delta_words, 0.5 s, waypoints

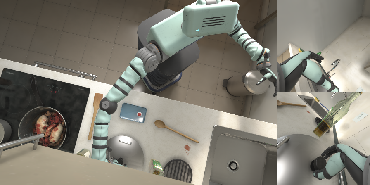R -110 988 -315, -1 100 0, 83 1 -56, 47, tips 13 10 104, 18 69 106, 4 69 105. L 649 830 98, -54 -16 -82, -84 7 54, 81, tips 13 10 103, 18 -89 104, 3 -89 105. Base. Camera 1046, 0 100 10, 100 0 0

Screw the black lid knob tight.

R up 1 cw 4 close 11t500502500i499489500m500490500 L right 0 tipaway 0 B500500500
